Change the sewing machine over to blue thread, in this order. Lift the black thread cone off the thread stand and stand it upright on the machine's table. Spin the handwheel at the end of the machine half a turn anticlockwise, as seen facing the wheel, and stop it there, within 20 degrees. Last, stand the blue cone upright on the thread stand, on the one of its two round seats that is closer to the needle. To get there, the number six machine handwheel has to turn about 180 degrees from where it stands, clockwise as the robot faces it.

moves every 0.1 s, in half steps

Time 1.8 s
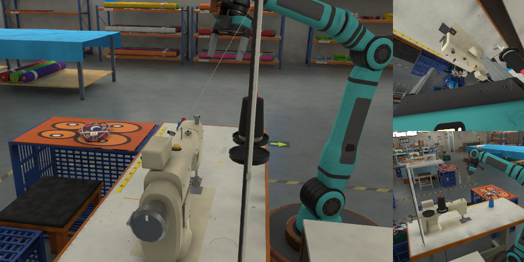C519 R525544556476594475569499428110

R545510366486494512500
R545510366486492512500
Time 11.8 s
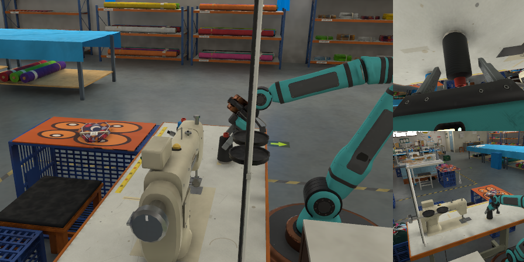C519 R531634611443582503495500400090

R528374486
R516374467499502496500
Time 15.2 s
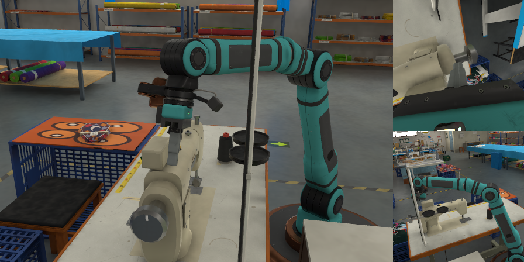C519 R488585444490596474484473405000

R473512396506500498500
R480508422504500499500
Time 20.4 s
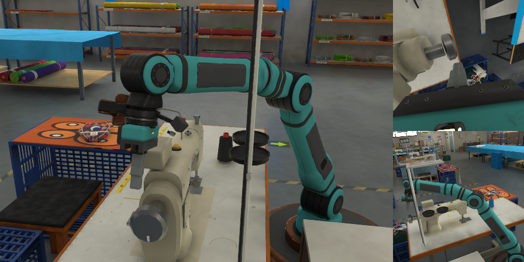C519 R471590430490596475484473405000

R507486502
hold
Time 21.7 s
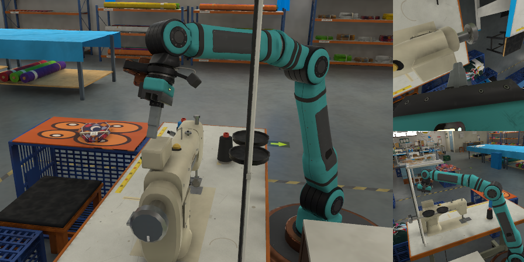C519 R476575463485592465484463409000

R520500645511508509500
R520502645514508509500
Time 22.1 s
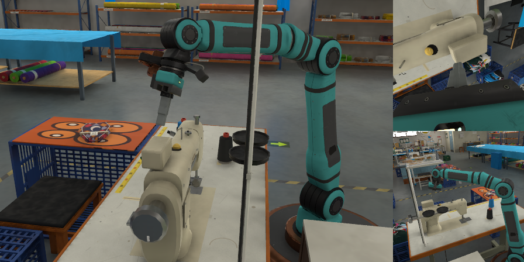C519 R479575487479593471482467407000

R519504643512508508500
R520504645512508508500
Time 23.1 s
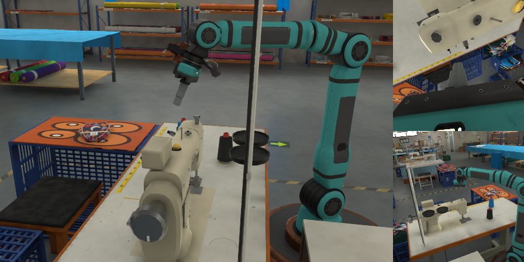C519 R487579551464593490475480405000

R520526642512508508540
R520532639514508509540
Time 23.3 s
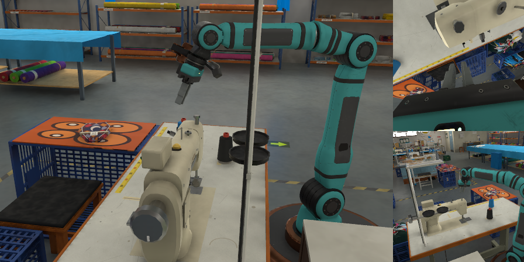C519 R488582563462592494474483405026

R519536637514508509540
R518542636512506508540
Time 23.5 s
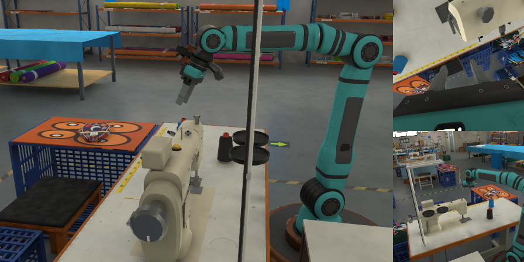C519 R490585575459591498472485405065

R519546635512506508540
R518550633512506508526
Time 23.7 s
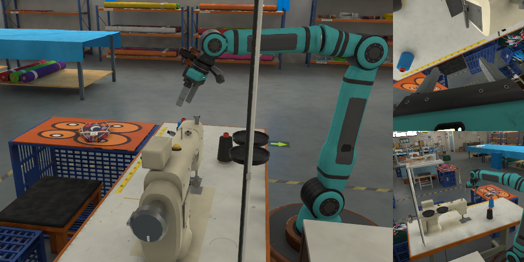C519 R491589587457590501471487405105

R518554630512508508500
R517558629512508508500
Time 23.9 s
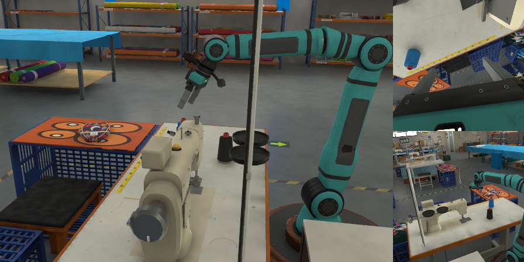C519 R493594598455589505470490405110

R518562627512508508500
R518562627512506508500
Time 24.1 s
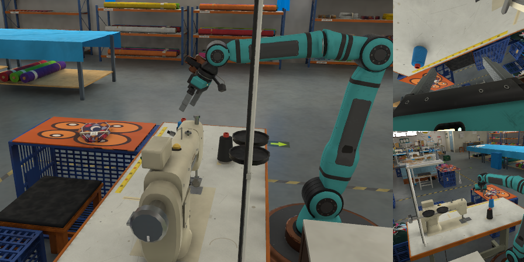C519 R494599609453588508468492406110

R518564627511506506500
R518564627511508506500
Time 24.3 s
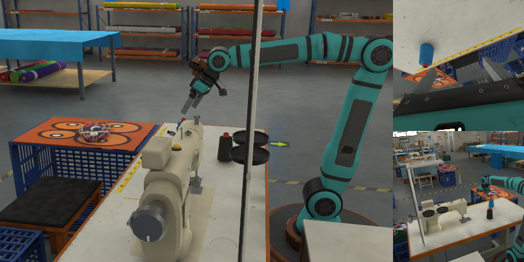C519 R496605620452587511467494406110

R518562627511508506500
R517560626512508508500
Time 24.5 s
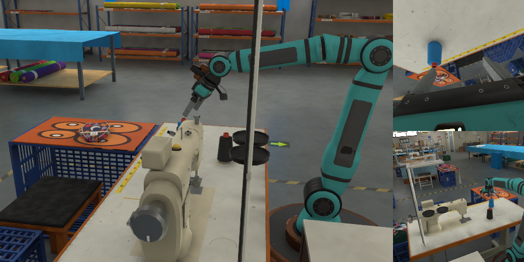C519 R497610630450586515465496407110

R515558617511506506500
R514552604511506506500
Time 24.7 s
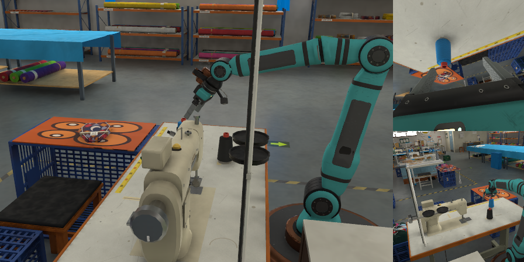C519 R498614638449584517463497407110

R510538581
R509526559505504503500
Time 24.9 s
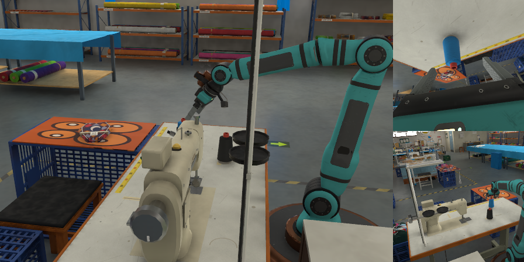C519 R499620649448583521462499408110

R505512533
hold
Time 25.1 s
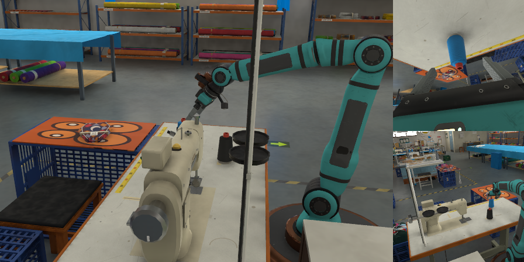C519 R500621652448582522461500408110

hold
hold
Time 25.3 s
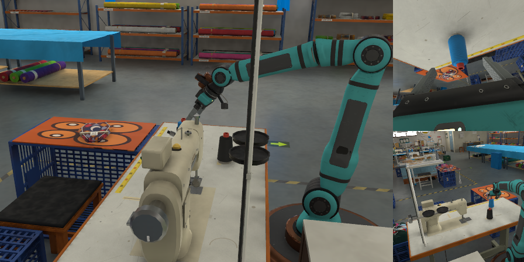C519 R500622653448582522461500408110

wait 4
R503498497
hold
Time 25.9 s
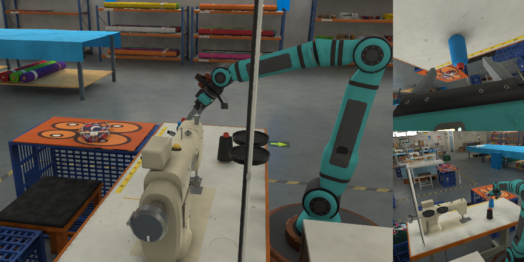C519 R500622653448582522461500408110

hold
hold
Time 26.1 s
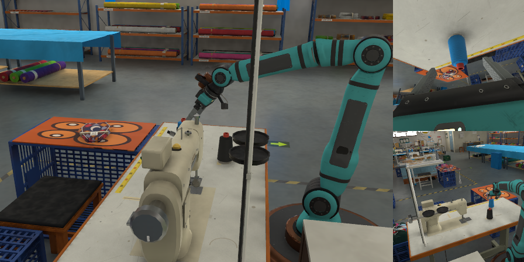C519 R500622652448582522461500408110

R494510505
R484524509
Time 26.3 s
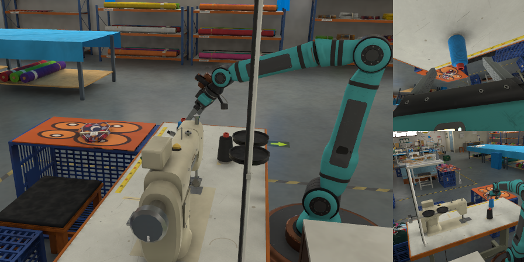C519 R499623653448582522461500408110

R472544514
R466556516
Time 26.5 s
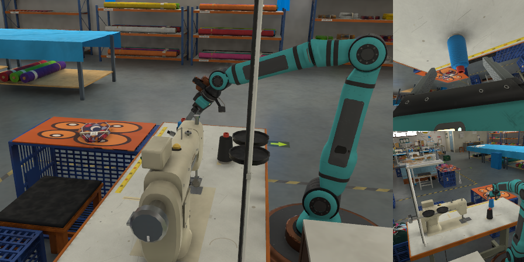C519 R497626654448582522461500408110

R462562517
R462562517
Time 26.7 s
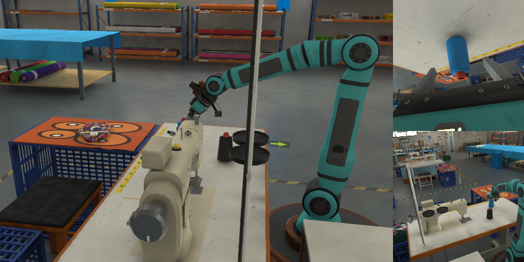C519 R493632655448582522461500408110

R462560517501500502500
R463558516
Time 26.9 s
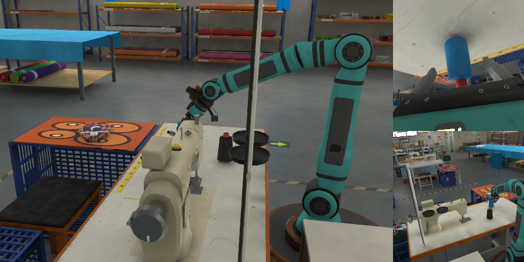C519 R490637657448582522461500408110

R469548513
R479534510
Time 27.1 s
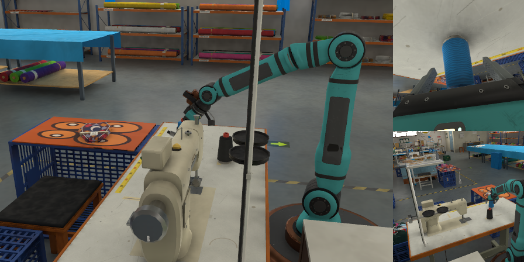C519 R486642658447582523461500408110

R490518506
R497506503
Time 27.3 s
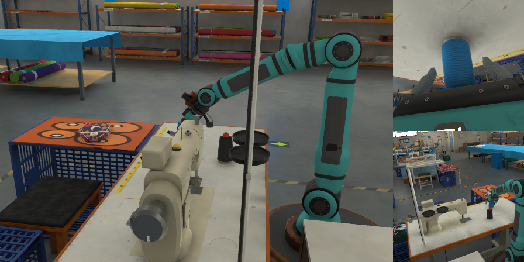C519 R486644659447582523461500408110

hold
R502498499500500500460
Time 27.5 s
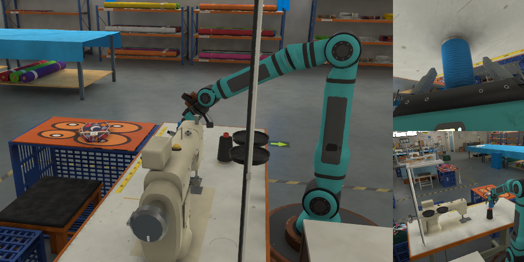C519 R485644659447582523461500408110

R502498499500500500460
R503498500500500500460
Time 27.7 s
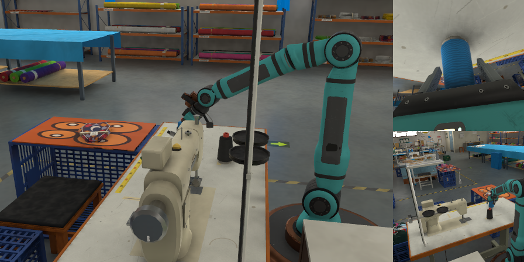C519 R485644659447582523461500408085

R503496500500500500460
R503496500500500500460
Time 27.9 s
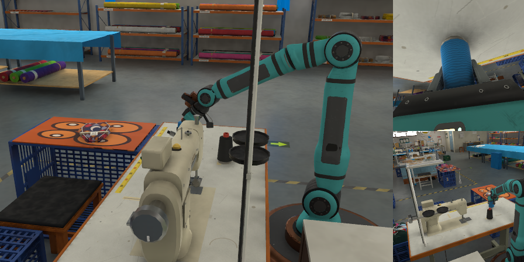C519 R485644659447582523461500408056

R502496499500500500490
R502494499500500500490
R503484500500500500490
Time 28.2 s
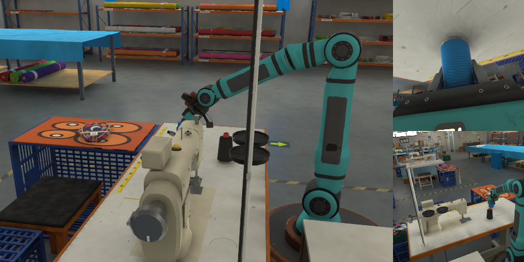C519 R485644659448582523461500408056

R503472500
R503458500
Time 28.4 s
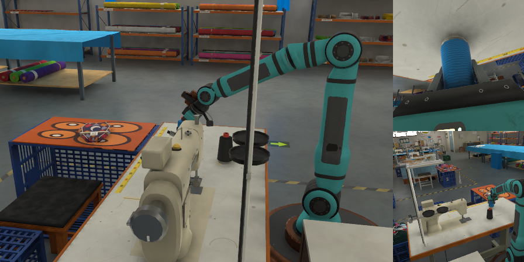C519 R485642659448582523461500408056

R503450500
R503452500
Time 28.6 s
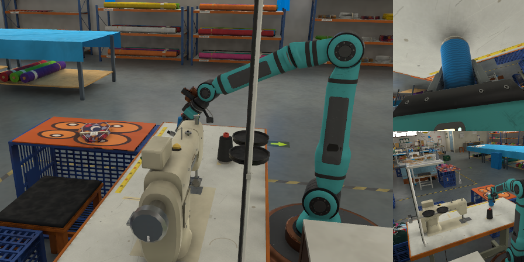C519 R485639659448582523461500408056

R503462500
R502476499
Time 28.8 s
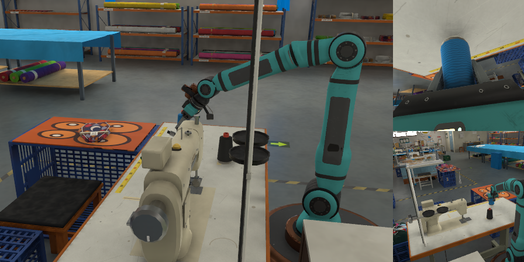C519 R485635659448582523461500408056

hold
hold
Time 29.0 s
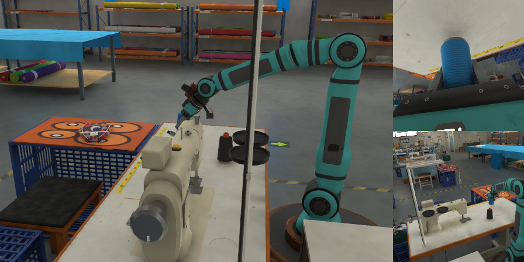C519 R485634659448582523461500408056

hold
R507484486498498501500
R511470470498496501500
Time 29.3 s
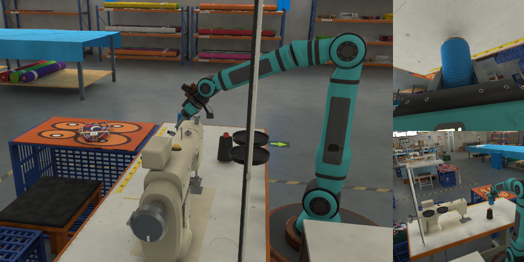C519 R485634658448582523461500408056

R518450445501492502500
R521434426501488502500
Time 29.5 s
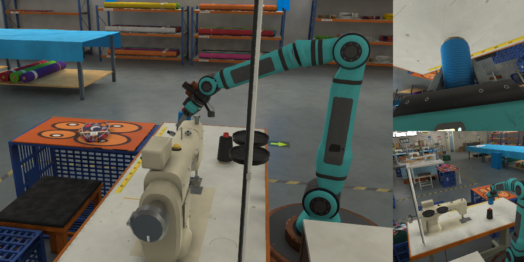C519 R486631654447582521463500407056

R526422411500486500500
R528414404500486500500
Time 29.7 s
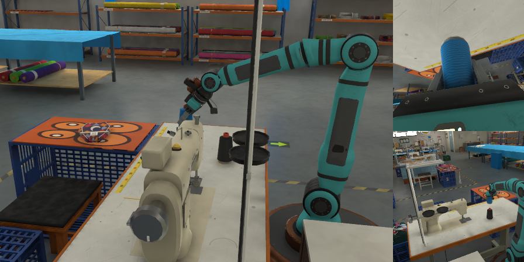C519 R488624647446582520466501406056

R530412400499484498500
R530410397498484501500
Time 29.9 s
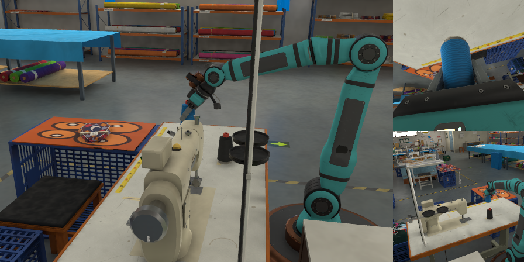C519 R491617639445582518470501405056

R530412394498484501500
R530414391498482501500
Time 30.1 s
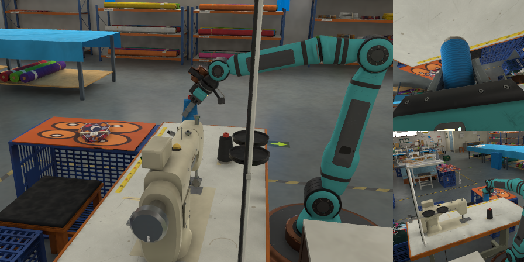C519 R493610630444582515475501403056

R532416387497482500500
R532420387497480500500
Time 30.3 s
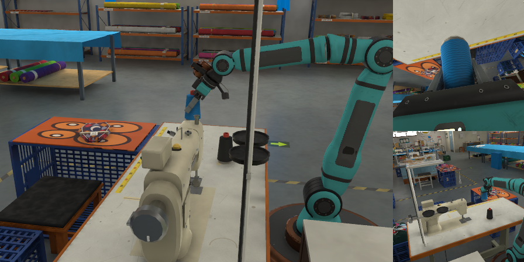C519 R496603620444582512480501402056

R533424386499480498500
R534428383500478500500
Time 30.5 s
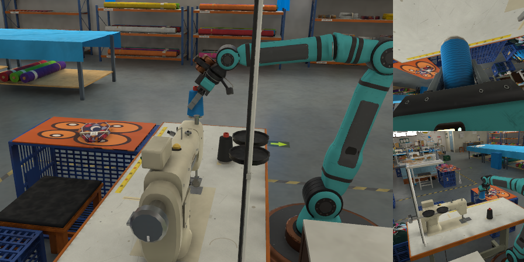C519 R498598613443582510484500401056

R534432380500478500500
R535436379497476500500
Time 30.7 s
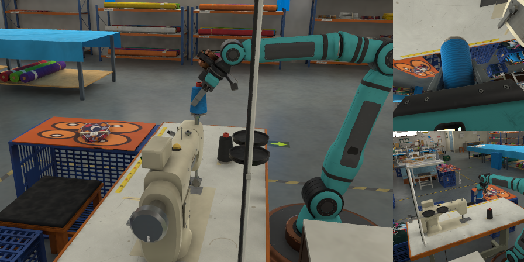C519 R501591601443582506491501400056

R535438376497474500500
R537444375497474500500
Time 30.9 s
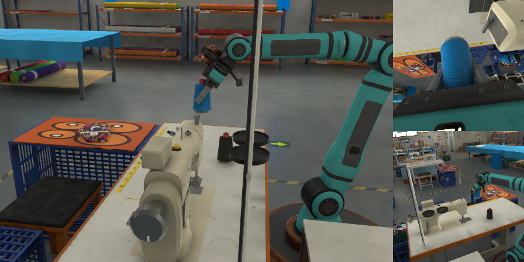C519 R503587593443582503497501400056

R538446374497474500500
R538450374497472500500
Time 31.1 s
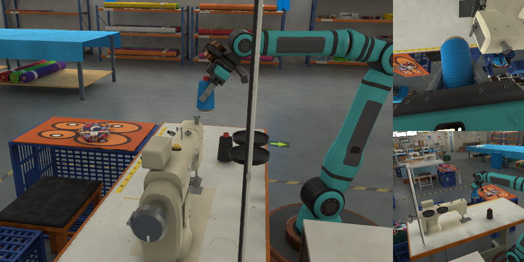C519 R506582582443582498504501400056

R539456371497472500500
R537460369498470501500
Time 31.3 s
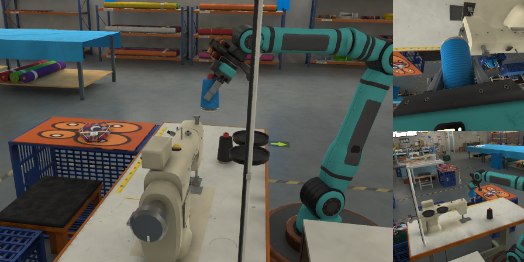C519 R510577568443582493514501401056

R539464368500470500500
R540466367499470498500
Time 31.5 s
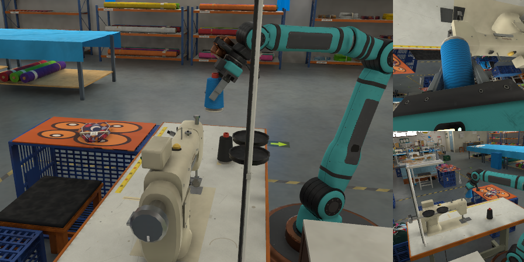C519 R514574557444582488522501402056

R540468367499470498500
R540470367497468500500
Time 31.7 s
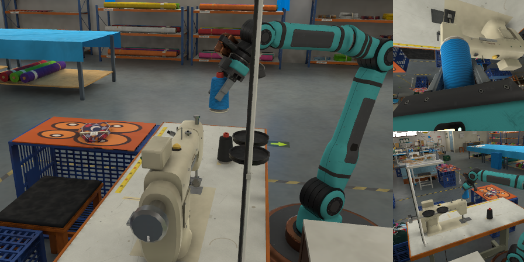C519 R517572546445582484530501405056

R542470365497468500500
R543472367497468500500
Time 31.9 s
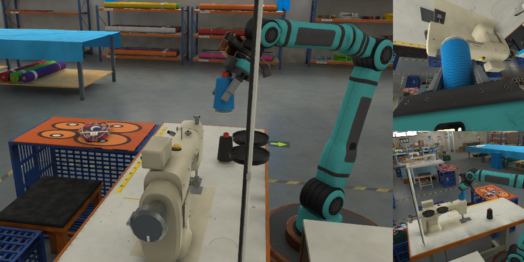C519 R520569535447582478539501408056

R543472367497468500500
R542472365499468498500
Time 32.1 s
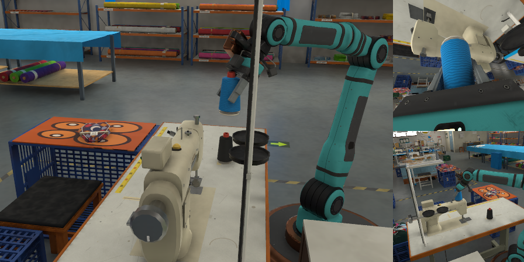C519 R524567523449582474547501412056

R542472365499468498500
R542472365499468498500
